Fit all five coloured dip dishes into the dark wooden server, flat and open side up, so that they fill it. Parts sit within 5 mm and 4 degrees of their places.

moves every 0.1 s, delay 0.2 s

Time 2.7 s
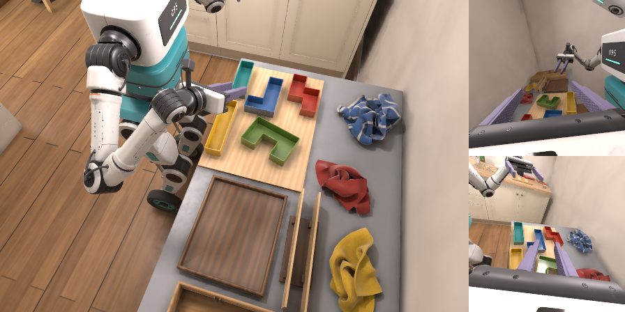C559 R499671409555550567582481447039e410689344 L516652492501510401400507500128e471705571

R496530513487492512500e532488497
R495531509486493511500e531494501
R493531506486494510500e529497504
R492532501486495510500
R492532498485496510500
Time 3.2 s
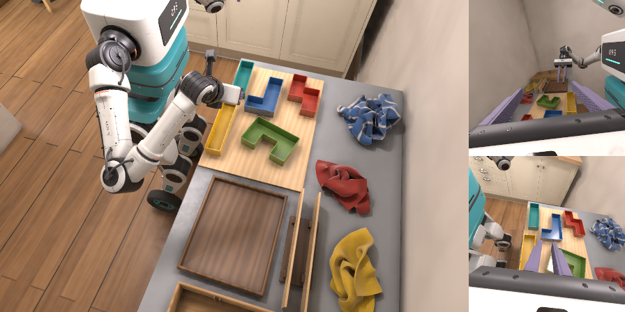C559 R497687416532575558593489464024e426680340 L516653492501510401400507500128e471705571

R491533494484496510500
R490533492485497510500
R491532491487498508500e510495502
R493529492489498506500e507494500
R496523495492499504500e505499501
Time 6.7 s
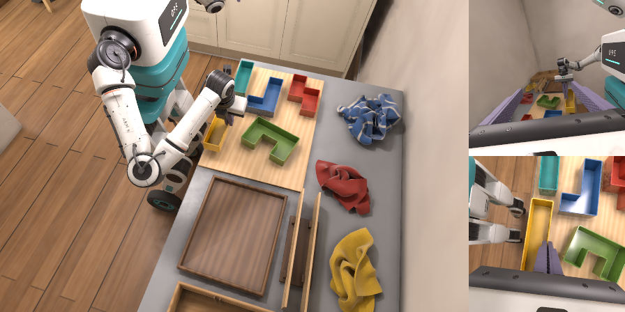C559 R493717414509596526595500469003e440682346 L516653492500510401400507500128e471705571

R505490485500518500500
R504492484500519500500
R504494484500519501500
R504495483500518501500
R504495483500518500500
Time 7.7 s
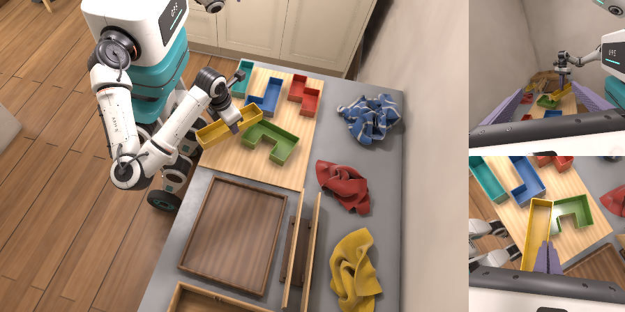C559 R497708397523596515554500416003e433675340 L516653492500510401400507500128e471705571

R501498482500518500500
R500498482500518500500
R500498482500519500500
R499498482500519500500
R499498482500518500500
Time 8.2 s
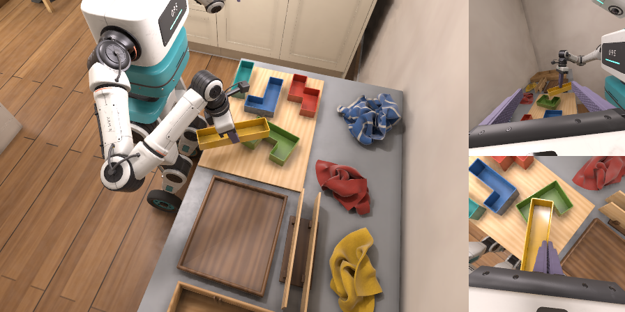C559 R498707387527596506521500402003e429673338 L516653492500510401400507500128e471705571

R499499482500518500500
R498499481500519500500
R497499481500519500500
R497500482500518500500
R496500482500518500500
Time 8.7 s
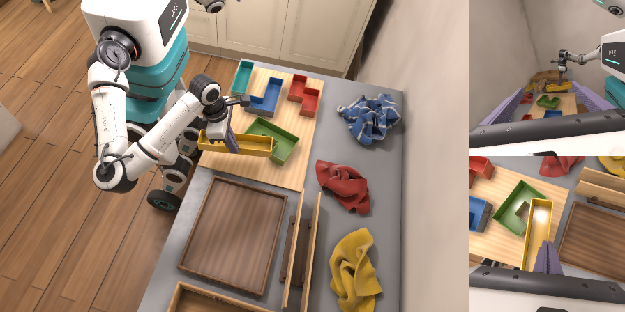C559 R497707377527596496485500401003e425671336 L516653492500510401400507500128e471705571

R496499481500518500500e492489496
R496499481500518500500
R495500482500519500500
R494501482500519500500
R493501481500518500500
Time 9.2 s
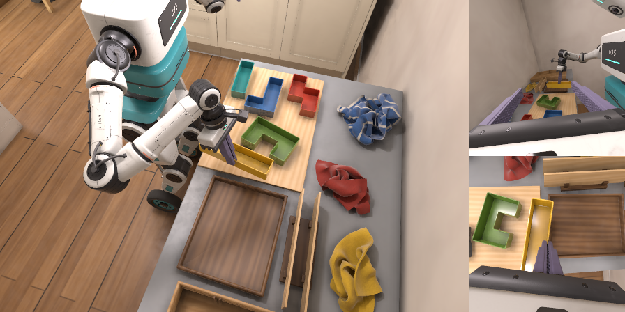C559 R495707367524596487452500412003e421667335 L516653492500510401400507500128e471705571

R493501481500518500500
R493500481500519499500
R493500481500519499500
R491501482500518500500
R491502482500518500500
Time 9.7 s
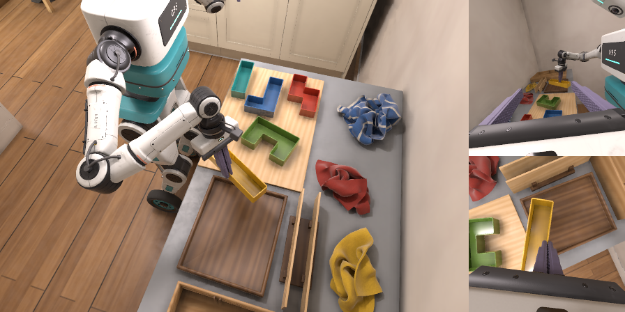C559 R492708356518596479424500435003e418666334 L516653492500510401400507500128e471705571

R490502481500519500500
R490502481500519500500
R489502482500518500500
R488502482499518500500
R488503481499518500500
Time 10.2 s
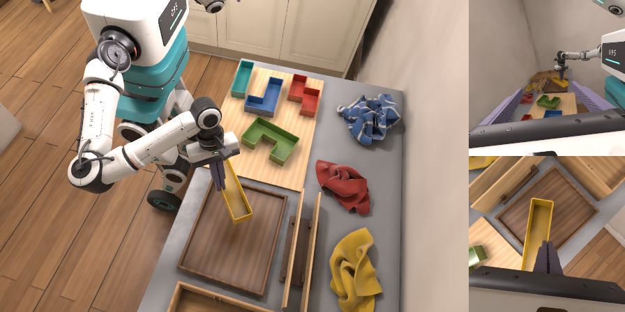C559 R487710346509596474406500466003e414664334 L516653492500510401400507500128e471705571

R488504481500519500500
R487504481500519500500
R485505482500518500500
R483506481500518499500
R483507480500518499500
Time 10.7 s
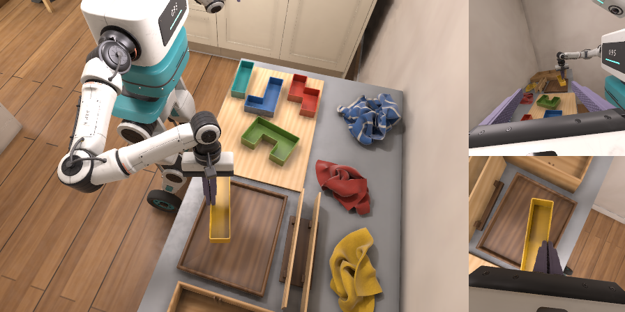C559 R480712335499596472400500501003e410661333 L516653492500510401400507500128e471705571

R482510480500515500500
R483513482499511500500
R488513487499506500500
R493511493
R497506497
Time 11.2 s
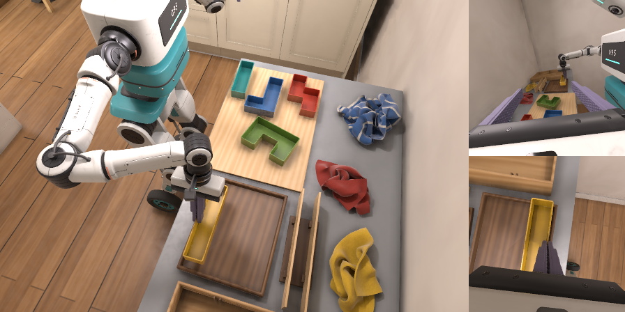C559 R471718325492596473404500528003e402654333 L516653492500510401400507500128e471705571

hold
hold
hold
R501504500
R501509500
R500512500
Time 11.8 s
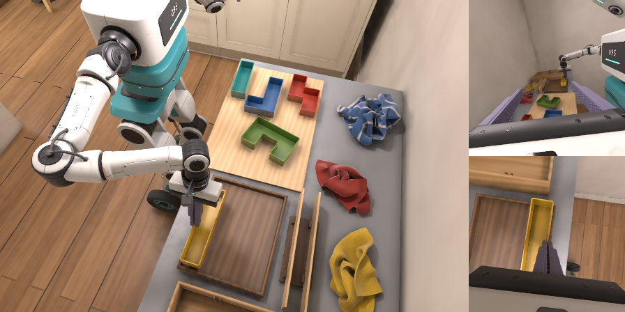C559 R470721323492596473404500529003e400652333 L516653492500510401400507500128e471705571

R499512500500500500500
R498510500
R498507500
R499503499
R500501500
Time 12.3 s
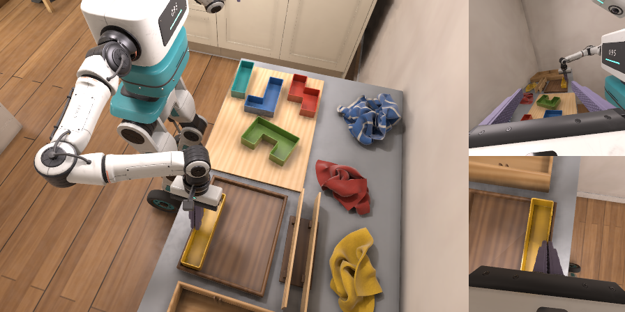C559 R469727323492596474404500529003e401653333 L516653492500510401400507500128e471705571

hold
hold
hold
R500500500500500500522
hold
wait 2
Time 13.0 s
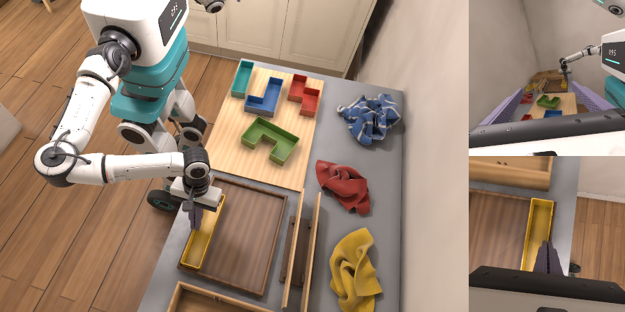C559 R469728323492596474404500529003e400653333 L516653492500510401400507500128e471705571

hold
hold
R500495501
R500486502
R508477505500498500500
R522473510500493500500
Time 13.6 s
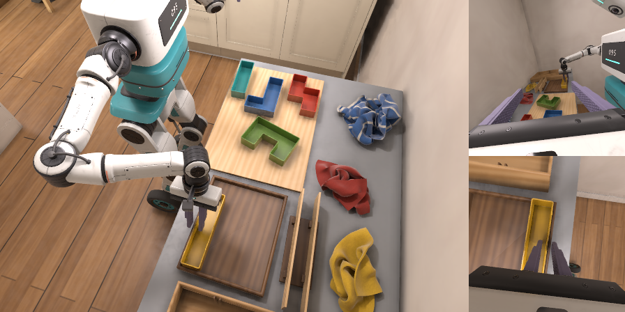C559 R469726323492596474404500529025e400653333 L516653492500510401400507500128e471705571

R535477516499488500500
R543483520498485500500
R547488523498483500500e546525505
R547491526498483500500e545509505
R546492529497483500500e543499505
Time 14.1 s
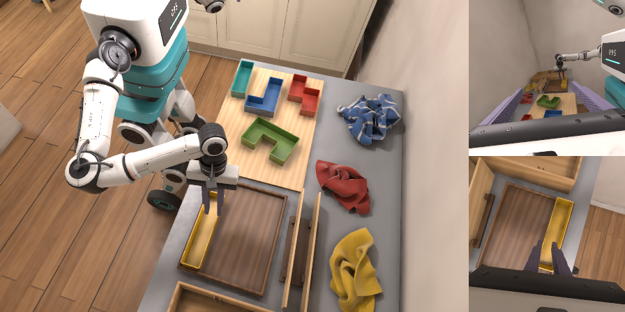C559 R485715332498596471400500510025e413664334 L516653492500510401400507500128e471705571

R545494532497483499500e540494506
R543495534498483499500e536491507
R540496536499483499500e536491510
R539497539499484499500e535492512
R537498540499484498500e534493514
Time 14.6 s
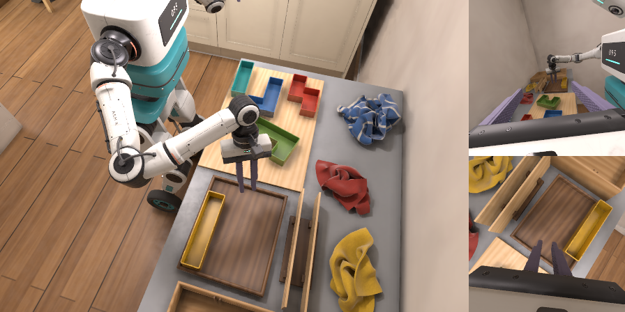C559 R509711349507594468403500478025e436664338 L516652492500510401400507500128e471705571

R535498542499484498500e532497516
R532498544499484499500
R530498545498484498500
R528499546498485498500
R526500548499485498500
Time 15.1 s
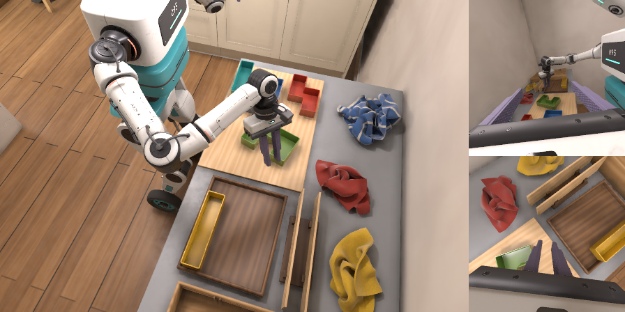C559 R528710372519593469414501449025e456662347 L516653492500510401400507500128e471705571

R524500550499485499500
R521501551499485499500
R519500551499485498500
R516501551499486498500
R514502553499486498500
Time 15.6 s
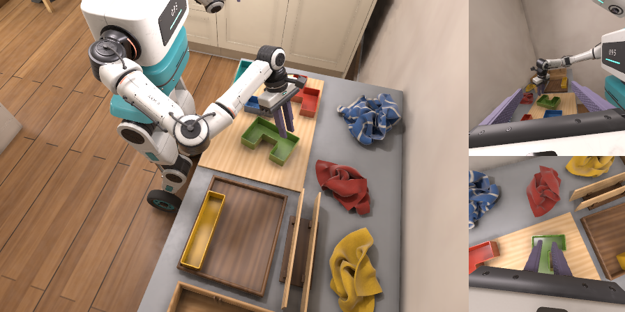C559 R541710399529592473431500427025e471662361 L516653492500510401400507500128e471705571

R512503553499486498500
R510503554500486498500
R508504553500486499500
R506505553499486499500
R504506549499487498500
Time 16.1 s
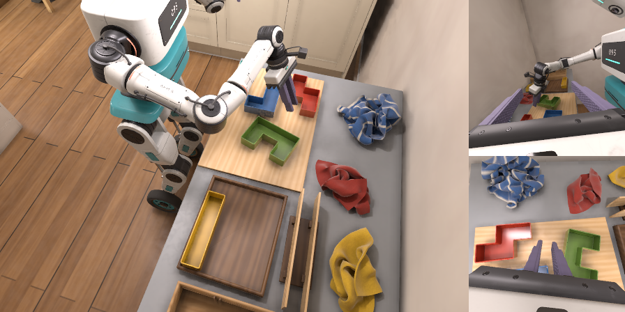C559 R547711428538591480453500412025e481663377 L516653492500510401400507500128e471705571

R503508542500489498500
R503509530500492499500 L500500500
R503509518500495499500
R502507509
hold
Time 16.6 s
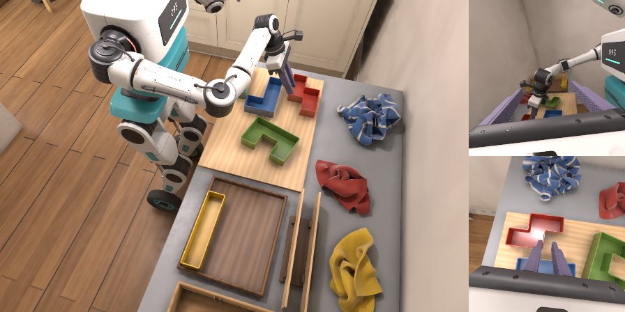C559 R549715450543589487471499404025e486663392 L516653492500510401400507500128e471705571

R501501501
hold
R500500500
R501503499
R504509498
R508516497
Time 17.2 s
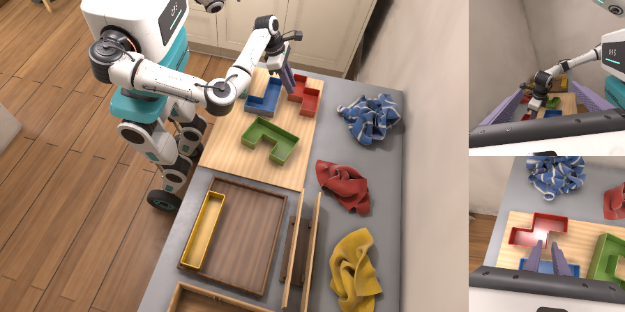C559 R550717452543589487472500404025e486664394 L516653492500510401400507500128e471705571

R510520497
R509519497
R507516498
R505511499
R503506499
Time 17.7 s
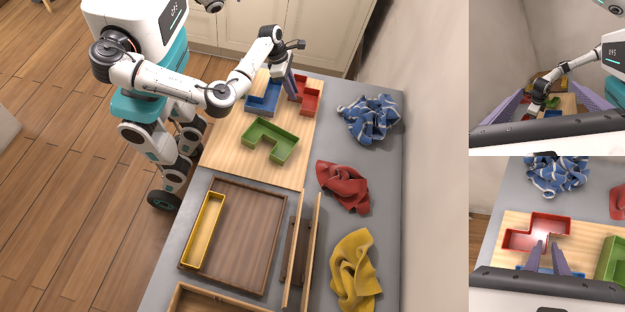C559 R554725450543589487472500404025e486668395 L516653492500510401400507500128e471705571

R502503500
hold
hold
R500500499500499500475
hold
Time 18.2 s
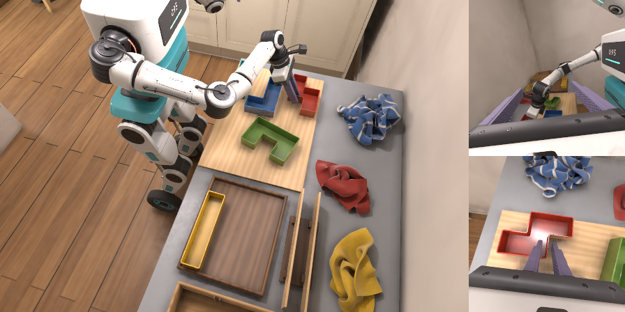C559 R555728450543589487472500404025e486669395 L516653492500510401400507500128e471705571

R500500500
hold
hold
hold
hold
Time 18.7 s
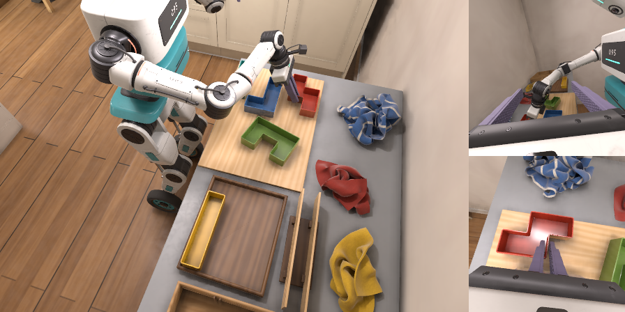C559 R555728450543589488473500404003e486669395 L516653492500510401400507500128e471705571

hold
R500489500
R499478498
R497467489
R494463478
R490469465
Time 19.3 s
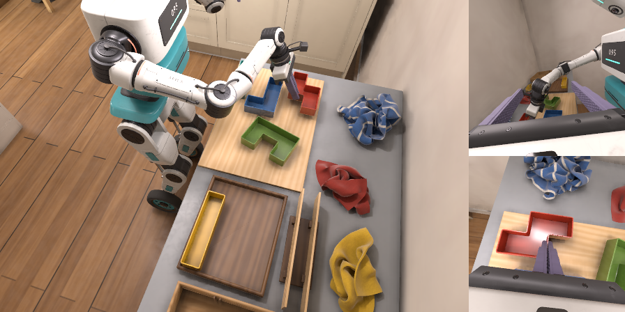C559 R555724450543589488473500404003e486667395 L516653492500510401400507500128e471705571

R486479454500501500500
R483486448
R482488448
R481491448
R481493448
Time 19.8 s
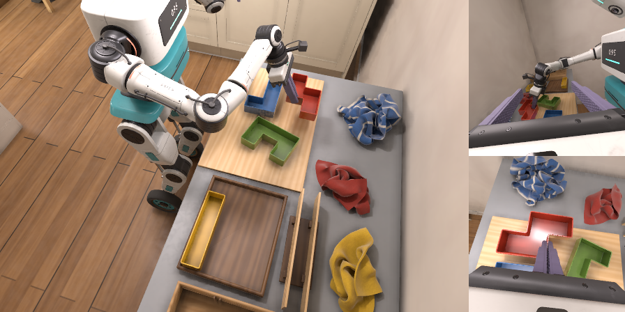C559 R549710430543589488473500404003e480661375 L516653492500510401400507500128e471705571

R480495448
R479496448
R478497449500501500500
R477498450
R476498450
